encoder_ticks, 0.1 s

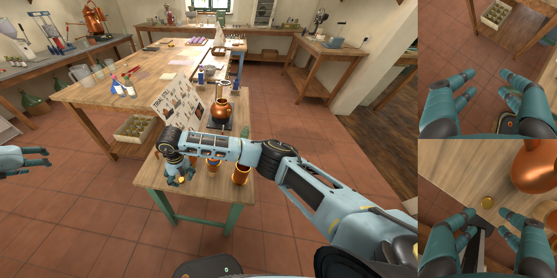R joints 67 6 -78 84 -114 96 -36, 434 48 64, 0 -1 -100, 35 -94 1, 38, tips 19 -27 131, 19 27 131, -19 27 131, -19 -27 131. L joints -2 61 26 116 -125 91 -66, 478 483 218, 56 15 -82, 26 -97 0, 40, tips 19 28 131, 19 -28 131, -19 -28 131, -19 28 131. Torso joints 679. Base. Head -10 45. Camera 133 -12 581, 69 -12 -71, -17 -98 0
2810,2114,1155,3002,750,3146,1641,38,19,-27,131,19,27,131,-19,27,131,-19,-27,131,2028,2742,2347,3372,623,3079,1294,40,19,28,131,19,-28,131,-19,-28,131,-19,28,131,679,0,0,2048,1934,2565

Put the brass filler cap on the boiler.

2806,2116,1154,3000,745,3135,1638,38,19,-27,131,19,28,131,-19,28,131,-19,-28,131,2027,2741,2347,3371,623,3078,1293,40,19,28,131,19,-28,131,-19,-28,131,-19,29,131,679,0,0,2048,1934,2565
